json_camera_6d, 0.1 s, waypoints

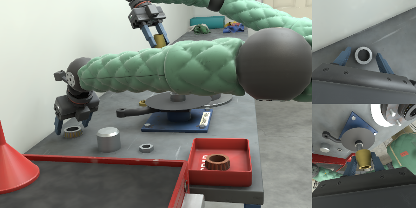R 11 -196 1151, 41 88 -22, 79 -23 57, 42. L -244 64 1050, -31 66 68, 79 -22 57, 75. Camera 373, -7 -96 -29
{"right": {"position": [0.011, -0.196, 1.151], "rotation": [-0.454, 0.410, 0.791, 0.789, -0.226, 0.571], "gripper": 0.042}, "left": {"position": [-0.244, 0.064, 1.050], "rotation": [-0.530, -0.717, 0.453, 0.789, -0.222, 0.572], "gripper": 0.075}}

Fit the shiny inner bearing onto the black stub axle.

{"right": {"position": [0.011, -0.196, 1.151], "rotation": [-0.454, 0.404, 0.794, 0.790, -0.231, 0.569], "gripper": 0.032}, "left": {"position": [-0.243, 0.076, 1.053], "rotation": [-0.538, -0.712, 0.452, 0.783, -0.224, 0.580], "gripper": 0.020}}
